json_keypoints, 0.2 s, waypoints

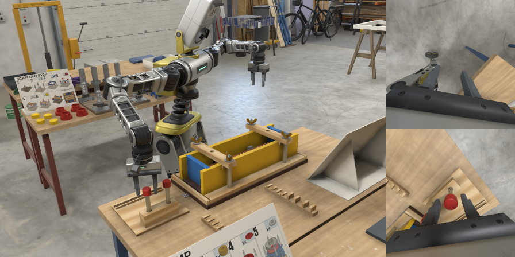R 216 -684 942, 0 0 -100, -85 -53 0, 48. L 269 399 1031, 0 0 -100, 99 -15 0, 50. Base. Camera 857 -1526 1604, -43 81 -39, 89 45 -5
{"right": {"points": [215.8, -683.4, 1061.9, 244.6, -665.5, 941.8, 186.8, -701.8, 942.0]}, "left": {"points": [268.4, 399.6, 1150.9, 303.4, 394.2, 1030.9, 233.9, 404.7, 1030.8]}, "base": [0.0, 0.0, 0.000]}

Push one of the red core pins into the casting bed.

{"right": {"points": [215.3, -682.4, 1061.8, 227.6, -676.1, 941.8, 203.6, -690.9, 941.9]}, "left": {"points": [268.3, 399.5, 1150.8, 303.3, 394.2, 1030.9, 233.8, 404.7, 1030.8]}}
